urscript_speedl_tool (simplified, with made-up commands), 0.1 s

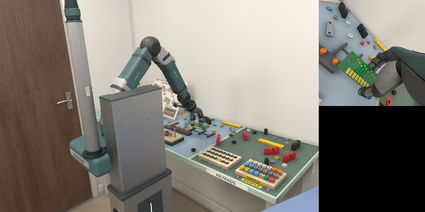R 199 563 1384, 5 100 -2, 74 -2 67, 54, tips 15 11 125, 24 80 125, 7 80 125. Base. Camera 1518, -2 30 96, 100 6 0

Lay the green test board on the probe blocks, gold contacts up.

speedl(in_tool([0.012, -0.148, -0.055, 0.00, 0.00, 0.00]), a=5)
rq_move(122)
set_thumb([0.000, 0.000, 0.000])
set_index([0.000, 0.000, 0.000])
set_middle([0.000, 0.000, 0.000])
set_base([0.000, 0.000, 0.00])
